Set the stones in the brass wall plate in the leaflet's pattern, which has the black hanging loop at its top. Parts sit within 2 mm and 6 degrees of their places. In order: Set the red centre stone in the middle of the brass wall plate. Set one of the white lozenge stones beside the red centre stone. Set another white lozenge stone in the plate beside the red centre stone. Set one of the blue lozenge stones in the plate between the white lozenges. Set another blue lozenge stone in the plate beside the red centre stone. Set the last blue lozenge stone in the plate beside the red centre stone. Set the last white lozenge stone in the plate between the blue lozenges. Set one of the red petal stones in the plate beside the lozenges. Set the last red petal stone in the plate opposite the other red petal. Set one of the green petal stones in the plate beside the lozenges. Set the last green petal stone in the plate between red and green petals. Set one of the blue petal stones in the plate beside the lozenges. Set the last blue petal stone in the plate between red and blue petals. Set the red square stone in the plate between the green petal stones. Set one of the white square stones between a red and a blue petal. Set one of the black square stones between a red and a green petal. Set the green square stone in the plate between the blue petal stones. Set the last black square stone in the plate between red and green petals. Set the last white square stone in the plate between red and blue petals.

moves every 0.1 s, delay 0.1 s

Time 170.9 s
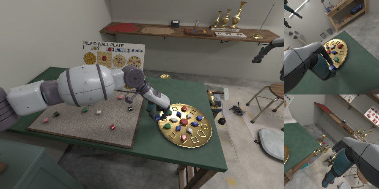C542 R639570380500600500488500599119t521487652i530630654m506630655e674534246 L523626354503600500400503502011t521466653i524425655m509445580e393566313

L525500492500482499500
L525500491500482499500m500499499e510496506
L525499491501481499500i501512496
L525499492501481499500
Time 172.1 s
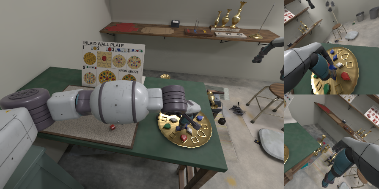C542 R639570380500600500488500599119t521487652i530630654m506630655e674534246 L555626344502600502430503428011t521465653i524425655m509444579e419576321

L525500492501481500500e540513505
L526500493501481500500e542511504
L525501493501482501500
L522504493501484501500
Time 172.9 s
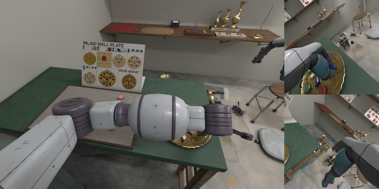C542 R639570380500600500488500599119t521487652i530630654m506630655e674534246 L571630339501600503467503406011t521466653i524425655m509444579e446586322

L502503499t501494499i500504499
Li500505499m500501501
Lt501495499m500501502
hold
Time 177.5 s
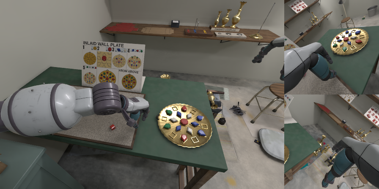C542 R639570380500600500488500599119t521487652i530630654m506630655e674534246 L492622344503600500435502424017t521468653i523416655m508445593e362565286

L446503505499508499500
L452508504499507500500
L460512503499505500500e481490473
L471513502499504500500
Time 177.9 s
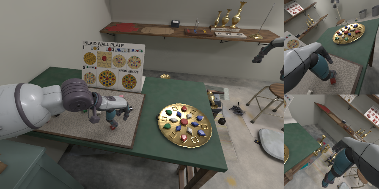C542 R639570380500600500488500599119t521487652i530630654m506630655e674534246 L471624346504600498427502432017t521468653i523416655m508445593e350561271

L480510503499503500500
L489507501
L495503501
hold
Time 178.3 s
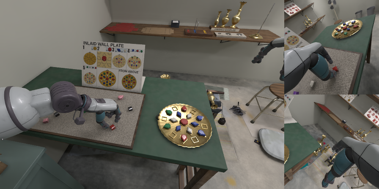C542 R639570380500600500488500599119t521487652i530630654m506630655e674534246 L463628346505600497424502435017t521468653i523416655m508445593e347560267

hold
hold
L501503499500498503500
L502506498500496506500
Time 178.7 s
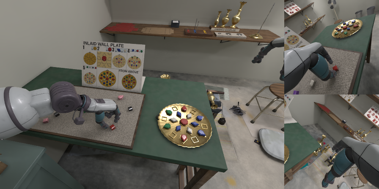C542 R639570380500600500488500599119t521487652i530630654m506630655e674534246 L463628346503600497425500434017t521468653i523416655m508445593e348560268

L502509498501496506500
L501510499501498504500
L500509499500499502500
L499506500t500498500i499501500
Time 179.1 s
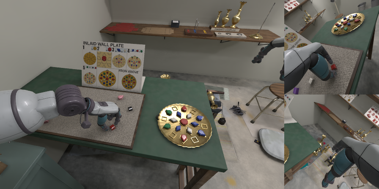C542 R639570380500600500488500599119t521487652i530630654m506630655e674534246 L463632346497600497428496431017t521468653i523416655m508445593e349562270

L499503500t500495500i500504500
L500502500
Lt500495500i501504500
Lt500496500i500504500
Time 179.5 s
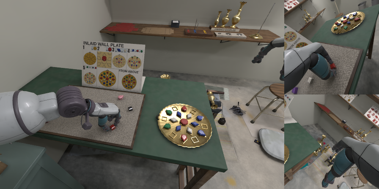C542 R639570380500600500488500599119t521487652i530630654m506630655e674534246 L463633346497600497428496431010t521463653i523420655m508445593e349563270

Lt500496500i500504500
L500499500t500496500i500504500
L500496500t500499500i500501500
L500493500t500495498i501505498m500500498
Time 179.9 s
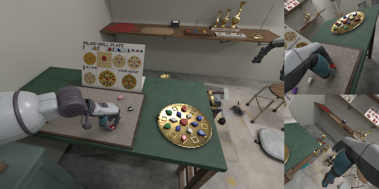C542 R639570380500600500488500599119t521487652i530630654m506630655e674534246 L463632346497600497428496431007t521460654i523422655m508445593e349562270

L500488500t501491497i502510497m500501496
L500485500t501489497i502511497
L500489500m500500496
Lm500500496
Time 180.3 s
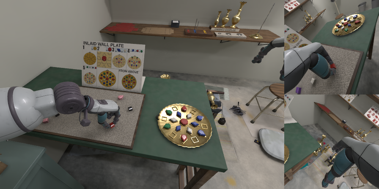C542 R639570380500600500488500599119t521487652i530630654m506630655e674534246 L463628346497600498428496431004t521459653i524423655m509446589e349561270

Lm500500496
Lm500500496
L501500500e500496502
L509496502500498500500m500500496
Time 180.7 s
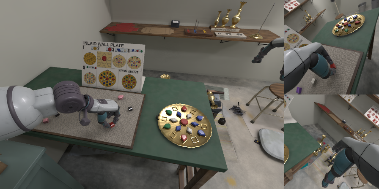C542 R639570380500600500488500599119t521487652i530630654m506630655e674534246 L464628345497600497428496431004t521459653i524423655m509446584e349560270

L519493504500495500500
L531495507500492500500m500500496
L540498509500489500500
L546500510500487500500m500499498e533514539
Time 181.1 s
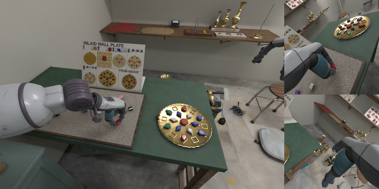C542 R639570380500600500488500599119t521487652i530630654m506630655e674534246 L475626348497600497436496423004t521459653i524423655m509446580e356563281

L548500511500487500500e537514540
L549500511501487500500e541515539
L549500510501487500500e544515538
L550499510501487500500e547514536
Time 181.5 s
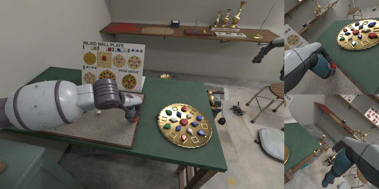C542 R639570380501600500488500599119t521487652i530630654m506630655e674535246 L495626353498600496452495413005t521459653i524423655m509445579e373569297

L549500510501487500500e550514534
L550499510501487499500e552512532
L548502510500487500500e552512529
L543504510501488500500e549511523
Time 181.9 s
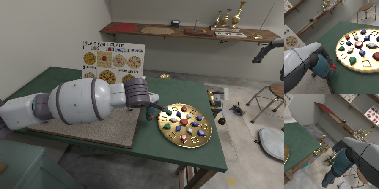C542 R639570380500600500488500599119t521487652i530630654m506630655e674535246 L516626358499600495469495405005t521459653i524423655m509445579e394574311

L536508508501490500500t502490497m500499500e542511516
L526510505501493500500e531510510
L517510503501495500500e521508506
L509507502
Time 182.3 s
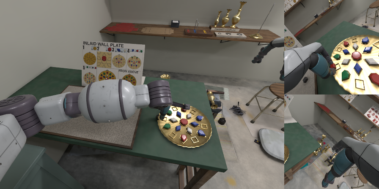C542 R639570380500600500488500599119t521487652i530630654m506630655e674534246 L528630360500600496481496402005t522459653i524423655m509444579e408578316

L504503501
hold
hold
hold
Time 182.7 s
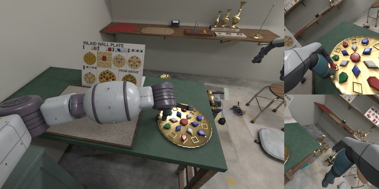C542 R639570380500600500488500599119t521487652i530630654m506630655e674534246 L529631361500600496481496402005t522459653i524423655m509444579e410579317

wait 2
L500502500500499499500
L500504500
L500506500
L500506501
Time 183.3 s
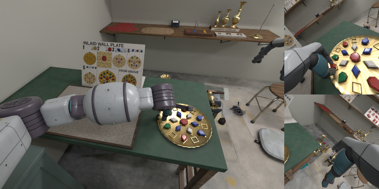C542 R639570380500600500488500599119t521487652i530630654m506630655e674534246 L529632361501600496482497402005t522459653i524423655m509444579e409580316

L500505500
L500504500
L500503500
L500502500t502492498i501508498
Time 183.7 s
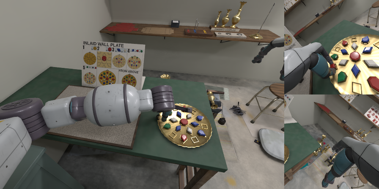C542 R639570380500600500488500599119t521487652i530630654m506630655e674534246 L529634361501600496482497402005t522459653i524423655m509444579e409581316

Lt500497499i500503499
L500501500t500501500i500499500
hold
Lt500501500i500499500
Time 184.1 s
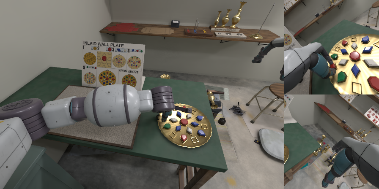C542 R639570380500600500488500599119t521487652i530630654m506630655e674534246 L529634361501600496482497402007t522460653i524421655m509444579e409581315

Lt500501500
Lt500502500i500499500
hold
Lt500501500
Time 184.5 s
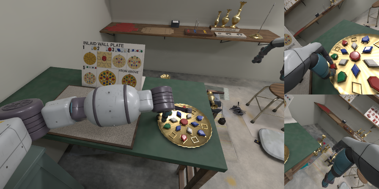C542 R639570380500600500488500599119t521487652i530630654m506630655e674534246 L529634361501600496482497402010t521462653i524421655m509444579e409581316

Lt500501500m500501506
Lt500501500m500500507
Li499500500m500500507
L500498500t500501500m500499505
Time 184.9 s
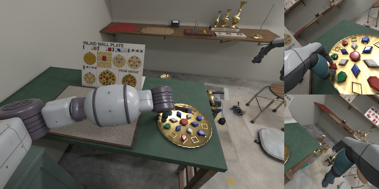C542 R639570380500600500488500599119t521487652i530630654m506630655e674534246 L529634361501600496482497402011t521463653i523420655m509444586e409581315

L500494500
L500490500m500500503
L499487500m500500503
L490484501500499500500e490489501
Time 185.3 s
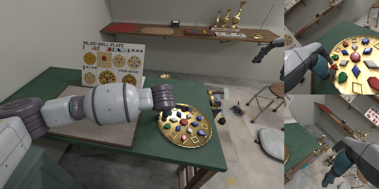C542 R639570380500600500488500599119t521487652i530630654m506630655e674534246 L529631361501600496482497402011t521464653i523420655m509444589e409580316

L478481502501498500500t500502500i500498500m500500502e480487497
L464481503501497500500t500504500i500496500m500501502e469487491
L454483504501496500500e461488485
L446490505501496500500e456490480
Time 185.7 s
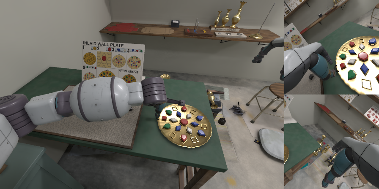C542 R639570380500600500488500599119t521487652i530630654m506630655e674534246 L515623362501600498486498401015t521467653i523417655m509445592e397575312

L444497505501496500500m500501501e454493476
L444501505500496500500e456494473
L444499505500496500500e458493471
L444499505501496501500e460492470
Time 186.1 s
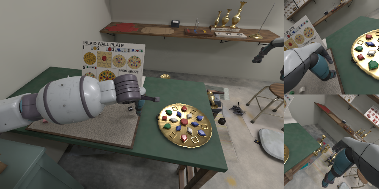C542 R639570380500600500488500599119t521487652i530630654m506630655e674534246 L491622364502600500492500400016t521467653i523416655m509446593e378572301

L444501505501495501500e462493469
L443500506501495501500e463491467
L443501505501496500500e465491465
L444502505501496500500e467491465
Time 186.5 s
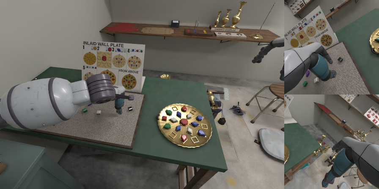C542 R639570380500600500488500599119t521487652i530630654m506630655e674534246 L467622366501600502498502400016t521467653i523416655m509446593e362568286

L445505505501496501500e471492466
L451508504501496501500e476494469
L459511504501496500500e481497473
L470512503e488500481
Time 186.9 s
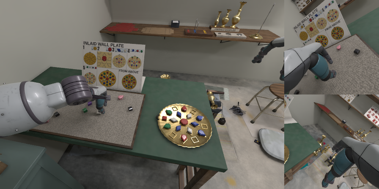C542 R639570380500600500488500599119t521487652i530630654m506630655e674534246 L447625368500600503504503400016t521467653i523416655m509446593e352566273

L479510502501498501500e492500487
L489507501
L495503500
L499501500500500500500
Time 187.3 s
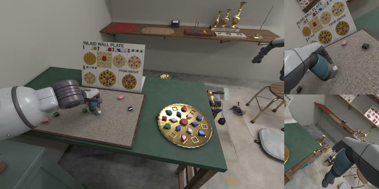C542 R639570380500600500488500599119t521487652i530630654m506630655e674534246 L440628368500600504506504400016t521467653i523416655m509446593e350566269

hold
hold
L500502500500499500500
L500505500499498500500
L500509500
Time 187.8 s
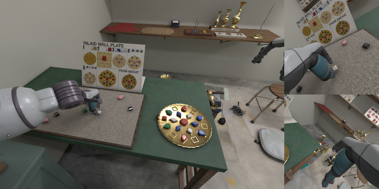C542 R639570380500600500488500599119t521487652i530630654m506630655e674534246 L440629368500600503507503400016t521467653i523416655m509446593e350566270

L500511500500499500500
L499510500
L499507500t500499500i500502500
L500504500t500496500i500505500
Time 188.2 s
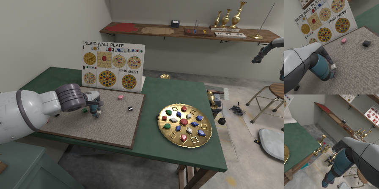C542 R639570380500600500488500599119t521487652i530630654m506630655e674534246 L440634368500600503508503400015t521467653i523417655m509446593e351568270

Li500505500
Lt500496500i500506500
Lt500497500i500506500
Lt500497500i501506500
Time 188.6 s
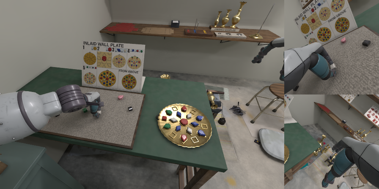C542 R639570380500600500488500599119t521487652i530630654m506630655e674534246 L440634368500600503508503400008t521463653i523423655m509446593e351569270

Lt500497500i500504500
L500497500t500498500i500504499
L500493500t500494498i501507497m500500497
L500488500t501490497i502512496m500501496
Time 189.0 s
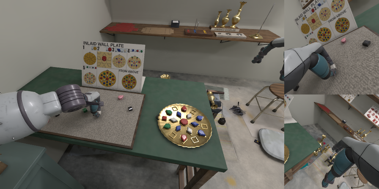C542 R639570380500600500488500599119t521487652i530630654m506630655e674534246 L440632368500600503508503400007t521463653i524426655m509446592e351568270

L500485500t502489497
L500490499t502488497m500500496
L500496500m500500496
Lm500500496
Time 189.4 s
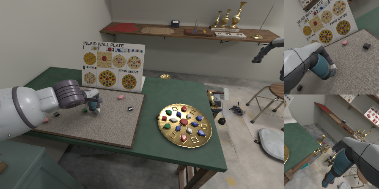C542 R639570380500600500488500599119t521487652i530630654m506630655e674534246 L440628368500600503508503400005t521462653i524426655m509446587e350567270

Lm500500496
L502500499
L510497496500503500500m500500496
L521494493500507500500e505497509
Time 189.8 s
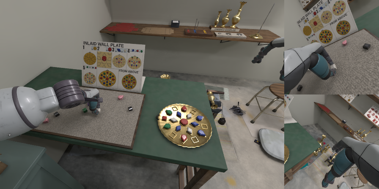C542 R639570380500600500488500599119t521487652i530630654m506630655e674534246 L443627367500600503505503400005t521462653i524426655m509446582e351567270

L535495490500511500500m500499497e508498514
L545498487500514500500e512503518
L552500485499516500500e516506521
L553500484499516500500m500499498e518507522
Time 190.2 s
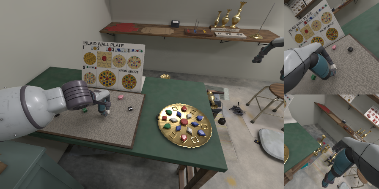C542 R639570380500600500488500599119t521487652i530630654m506630655e674534246 L459626362500600503487503401006t521462653i524426655m509445580e355567277

L555500483500517500500e520506524
L555502482500517499500e521507524
L555500484500517499500e523506525
L555498484500517499500e526505526
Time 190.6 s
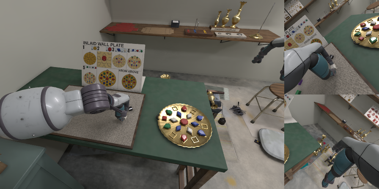C542 R639570380500600500488500599119t521487652i530630654m506630655e674534246 L483626356501600503463503407006t521462653i524426655m509444578e364570288

L555500483499517499500e528505526
L555500483499517499500e530505527
L555500484500517500500e532504527
L554500484500517500500e534503526
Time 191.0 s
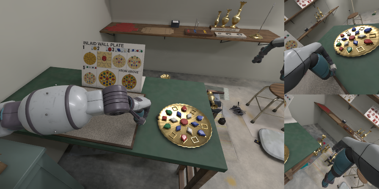C542 R639570380500600500488500599119t521487652i530630654m506630655e674534246 L506627348501600502441502419006t521462653i524426655m509444578e377572300

L555499484500517499500e536502525
L555500483499517499500e537502525
L555500483499517499500e539502525
L554500484500517499500e541500523
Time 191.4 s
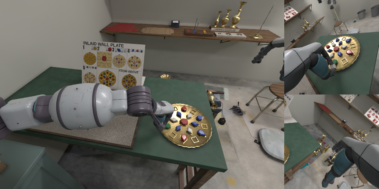C542 R639570380500600500488500599119t521487652i530630654m506630655e674534246 L530626342502600501423502436006t521462653i524426655m509444578e394572311

L554500484500517499500
L554499484500517499500
L548505485499515500500
L540509488499512500500e535502512
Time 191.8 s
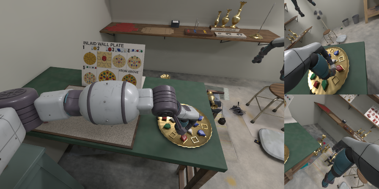C542 R639570380500600500488500599119t521487652i530630654m506630655e674535246 L552627335502600500410502457006t521462653i524426655m509444578e413573320

L529511492500509499500e525503507
L519509495500506499500
L510506496500503499500
L504503498500502499500
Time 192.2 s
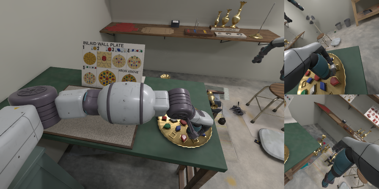C542 R639570380500600500488500599119t521487652i530630654m506630655e674534246 L562631333502600499406502466006t521462653i524426655m509444578e421574322

hold
hold
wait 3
L500500499
L500502499499499500500
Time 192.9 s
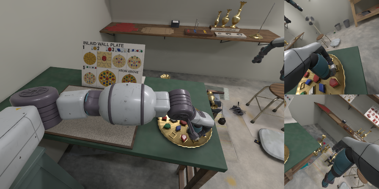C542 R639570380500600500488500599119t521487652i530630654m506630655e674534246 L562631332503600499406503467006t521462653i524426655m509444578e421574322

L500504499
L500505500
L500505500
L500504500
